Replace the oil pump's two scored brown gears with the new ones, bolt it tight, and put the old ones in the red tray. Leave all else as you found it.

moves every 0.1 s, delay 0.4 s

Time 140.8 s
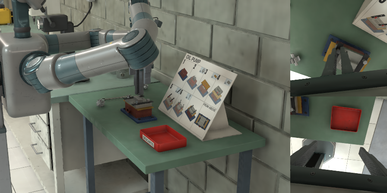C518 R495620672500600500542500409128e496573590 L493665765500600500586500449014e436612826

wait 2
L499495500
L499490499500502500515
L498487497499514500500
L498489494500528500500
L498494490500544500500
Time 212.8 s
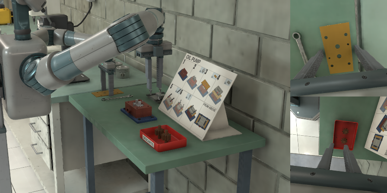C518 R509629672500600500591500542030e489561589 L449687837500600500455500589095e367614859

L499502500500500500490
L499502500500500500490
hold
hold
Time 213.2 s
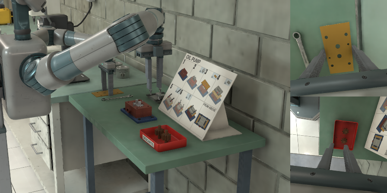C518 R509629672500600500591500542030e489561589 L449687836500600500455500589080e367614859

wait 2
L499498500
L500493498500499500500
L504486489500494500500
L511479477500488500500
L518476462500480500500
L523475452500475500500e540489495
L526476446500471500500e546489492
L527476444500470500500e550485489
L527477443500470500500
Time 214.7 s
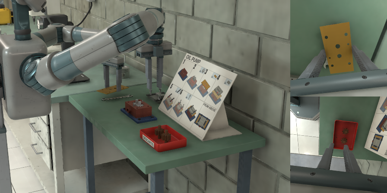C518 R509629672500600500591500542030e489561589 L460674815500600500422500563080e388608855

L527491442500470500500e555490470
L528495441500470499500e554492467
L528498440500470499500e552491464
L528500440500470499500
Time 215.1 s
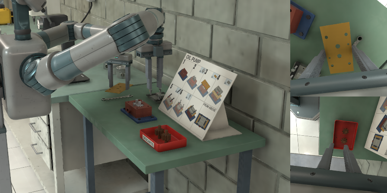C518 R509629672500600500591500542030e489561589 L471667793499600501404499528080e407605848

L528500440500469500500
L529499440500469500500
L527500443499471499500
L520502457499479499500
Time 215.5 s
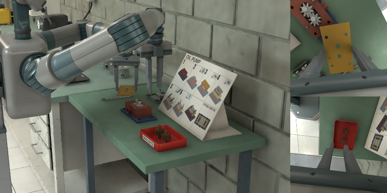C518 R509629672500600500591500542030e489561589 L481666773500600501400500492080e425602836

L511504475499487499500
L504503490
hold
L499500500
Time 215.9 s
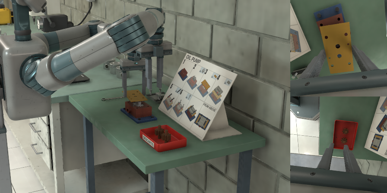C518 R510629672500600500591500542030e489561589 L491666754499600501409500459080e440601822

hold
hold
hold
hold
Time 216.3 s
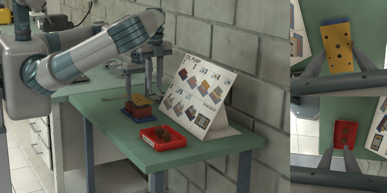C518 R509629672500600500591500542030e489561589 L492667751500600500411500455080e442602820

L498500501
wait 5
L500501500
L500503500501500499500
L499505500
L499505500
L499506500
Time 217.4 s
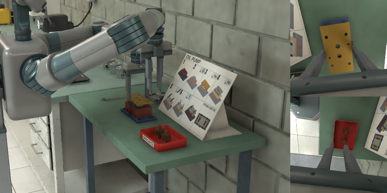C518 R510629672500600500591500542030e489561589 L492667752500600500411500455080e442602820

L499506500
L498507500
L498506500
L499506500
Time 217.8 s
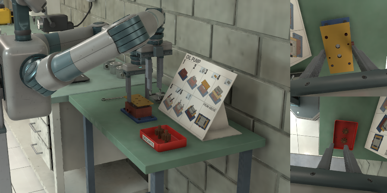C518 R510629672500600500591500542030e489561589 L492669751500600501411501455080e442603820

L499506500
L499506500
L499504500
hold
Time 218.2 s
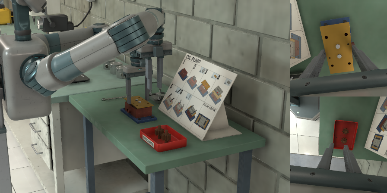C518 R510629672500600500591500542030e489561589 L492671751500600501411501455080e442604820

hold
L499501501500500500516
hold
hold
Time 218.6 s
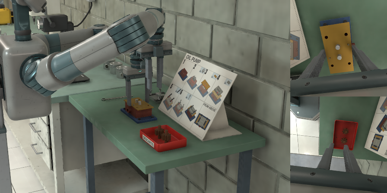C518 R510629672500600500591500542030e489561589 L492673751500600501411500455080e442605820

hold
hold
hold
L499495500e500494500
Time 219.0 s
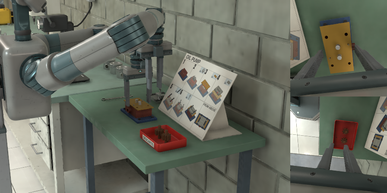C518 R509629672500600500591500542030e489561589 L492673752500600501411500455096e442606820

L499489500e500488499
L499481500e499485500
L500477503500500500460
L505477514500500500460
L512482529500500500460
L519490544500500500480
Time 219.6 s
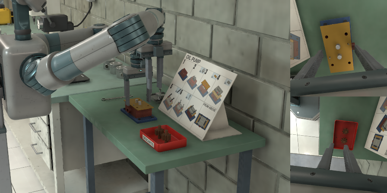C518 R509629672500600500591500542030e489561589 L492670752500600501411500455096e442603820

L524496553
L526500559
L526502560
L526504561e491502510
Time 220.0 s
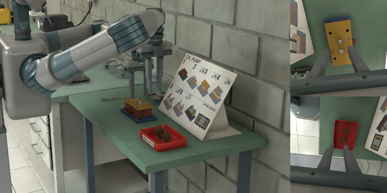C518 R509629672500600500591500542030e489561589 L495663757500600501411500455042e440600823

L527506560e492502508
L527508561e497503504
L527509560e498504502
L526511559
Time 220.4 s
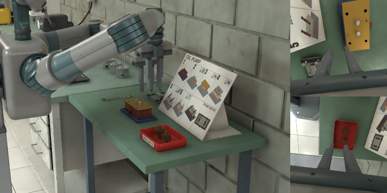C518 R510629672500600500591500542030e489561589 L503663777499600500411499455036e435601827

L524513554
L517515538
L509517520
L503513507
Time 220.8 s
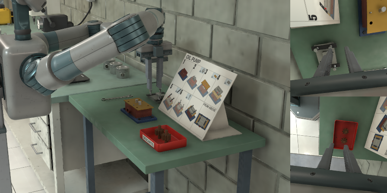C518 R509629672500600500591500542030e489561589 L514666800499600500411499455036e434603829

hold
hold
hold
hold
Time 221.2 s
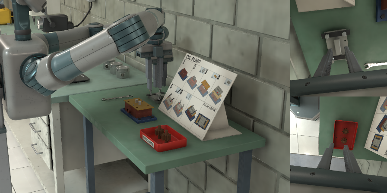C518 R510629672500600500591500542030e489561589 L518671810500600500411500455036e435606828

hold
L499505499
L499510499
L499518499500499500500
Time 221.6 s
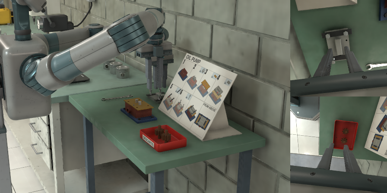C518 R509629672500600500591500542030e489561589 L518671810500600501411500455036e435606828

L499523500
L499525500
L499523500
L499517500
L499510500
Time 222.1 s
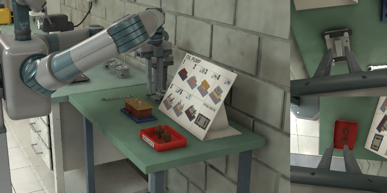C518 R509629672500600500591500542030e489561589 L518676810500600501411500455036e435609828

hold
hold
hold
L499500500500500500464
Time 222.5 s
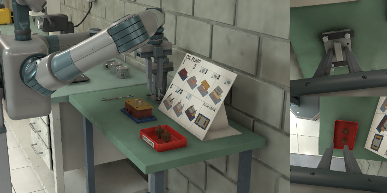C518 R509629672500600500591500542030e489561589 L518682810500600500411500454036e436612828

hold
hold
hold
hold
hold
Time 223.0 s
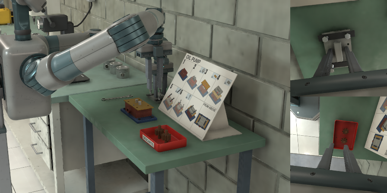C518 R509629672500600500591500542030e489561589 L518683810500600501411500455020e435613828

L499496500
L499491500
L498484499e500489501
L496477497e499485501
L488470489e495482505
L478466479e489482510
L468464468e485481513
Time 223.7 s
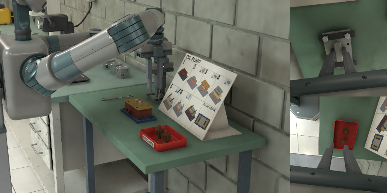C518 R510629672500600500591500542030e489561589 L518680810500600500411500454021e435611828

L462463462e484479513
L459465458e488480509
L461467454e492481505
L467475449e500485498
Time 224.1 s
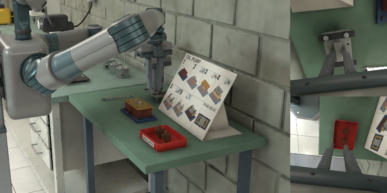C518 R510629672500600500591500542030e489560589 L511669802501600501411501454021e432605831

L473482444e508487491
L480490438e516491484
L484494434e523492477
L486497432e527496473
